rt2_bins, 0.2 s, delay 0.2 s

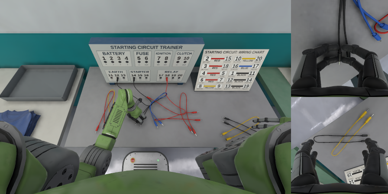R 253 -646 979, 6 -3 -100, 49 87 0, 126, tips 18 -74 147, 18 74 147, -18 74 147, -18 -74 147. L 366 43 824, -16 -24 -96, -52 -80 29, 4, tips 18 12 131, 18 -9 131, -18 -10 131, -18 12 131. Base. Head 0 60. Camera 98 -2 1597, 50 0 -87, 0 -100 0

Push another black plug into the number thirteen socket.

0 128 128 128 128 128 128 0 128 128 128 128 128 128 128 128 128 128 128 128 133 133 127 128 128 116 255 128 126 128 128 128 128 128 128 128 128 128 128 128 128 128 128 128
